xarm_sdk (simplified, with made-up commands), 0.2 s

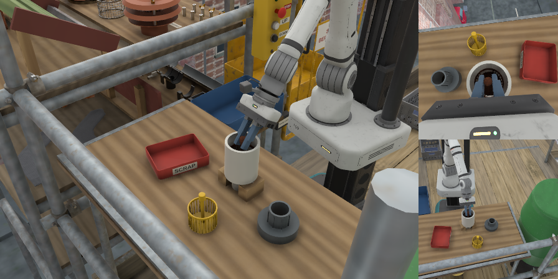R 553 145 181, 56 7 -83, 13 -99 1, 16. Camera 1071 851 866, -40 -68 -61, -86 52 -1
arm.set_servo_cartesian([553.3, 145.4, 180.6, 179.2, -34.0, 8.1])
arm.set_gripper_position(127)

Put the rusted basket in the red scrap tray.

arm.set_servo_cartesian([553.8, 145.6, 209.9, 179.2, -34.1, 8.1])
arm.set_gripper_position(0)
